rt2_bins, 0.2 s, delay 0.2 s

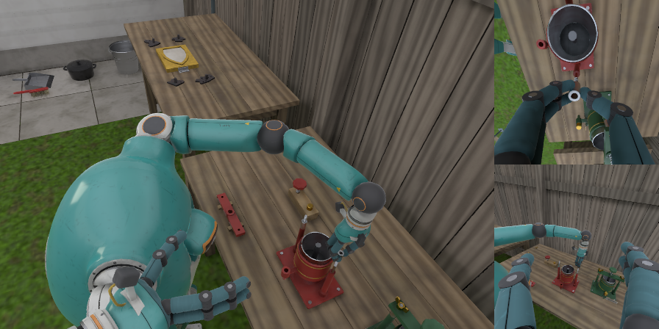R 185 -252 1336, 77 63 -10, 64 -74 21, 126, tips 0 -75 146, 12 74 147, -12 74 147. L 539 -50 997, -2 0 -100, 98 18 -2, 7, tips 0 12 146, 12 -11 147, -12 -12 147. Base. Camera 205 -512 1794, 9 71 -70, 100 -8 5

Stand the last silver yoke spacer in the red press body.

0 128 128 128 128 128 128 0 128 128 128 128 128 128 128 128 128 128 128 120 128 128 128 255 128 128 128 128 128 128 128 128 128 128 128 128
